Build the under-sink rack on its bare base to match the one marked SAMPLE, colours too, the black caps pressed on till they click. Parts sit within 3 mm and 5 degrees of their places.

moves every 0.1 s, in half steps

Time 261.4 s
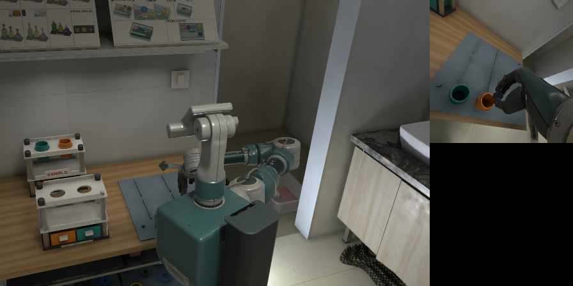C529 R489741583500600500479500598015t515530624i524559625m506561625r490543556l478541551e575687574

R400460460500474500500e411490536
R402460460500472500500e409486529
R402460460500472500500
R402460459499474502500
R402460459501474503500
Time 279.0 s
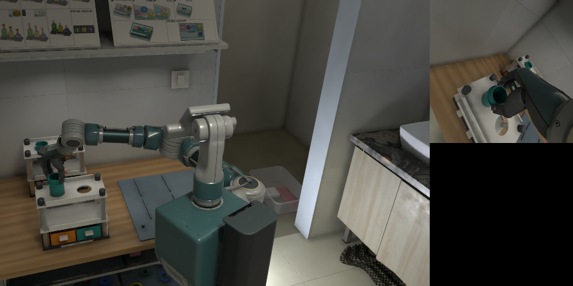C529 R383717557502600501419501558044t516516625i523574626m505575626r490542556l478542551e483677562

R502530496
R499540497t500515498m501493498
R501542498
R501534498
R502528496
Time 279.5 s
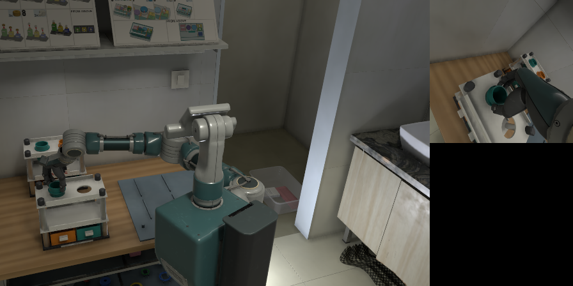C529 R383726557502600501419501558043t516516625i524574626m506573625r490542556l478542551e483682562

R500520496
R500512496
hold
R501500498
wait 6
R501502498t500508499i500496499m500497499
Rt500501500i500499500m500499500
Rt500499500i500501500m500501500
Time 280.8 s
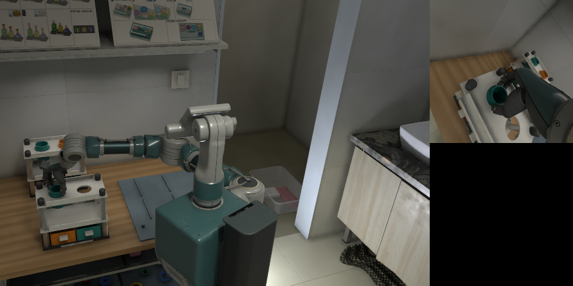C529 R383729557502600501419501558046t516514625i524575626m506574625r490542556l478542551e483683562

Rt500499500i500502500m500502500
Rt500498500i500503500m500503500
Rt500498500i500503500m500504500
Rt500493500i500509500m500511501r500500503l500498502
Rt500495500m500513501r500499504l501498503
Rm500507500r500497504l501498504
Rm500501500r500499505l500499505
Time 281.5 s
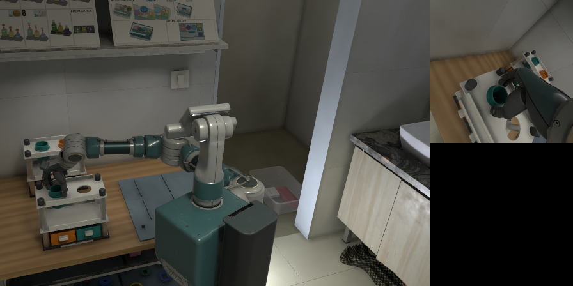C529 R383729557502600501419501558063t516508625i524585626m506587626r490541560l479540554e484684563

R502482496r500499505
R502458496m500499500r500500504l500500503e497472497
R507432499500502500500e500460500
R519416502501504498500r500500502l501500501
R544432508500508500500t499501500r500500501
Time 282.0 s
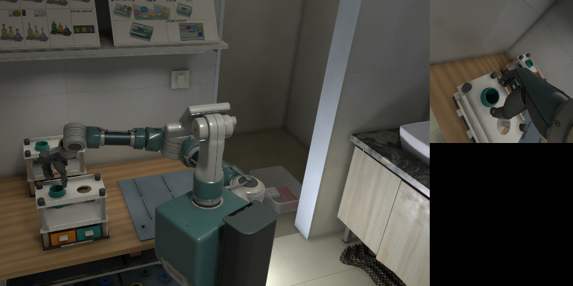C529 R385717558502600501420501559063t516508625i524585626m506586625r490540565l479539559e484676563

R578476516500514500500
R599510523500518500500
R607528524500520500500e581514550
R608536522500520500500e585516545
R606538521500520500500e586514539
